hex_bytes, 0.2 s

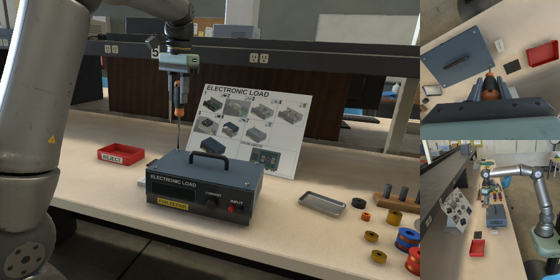R -83 128 780, 0 100 0, -79 0 62, 31. Base. Camera 388, 2 30 95, 100 -6 0

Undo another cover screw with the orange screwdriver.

8177FD7758098198A3CD6800800800
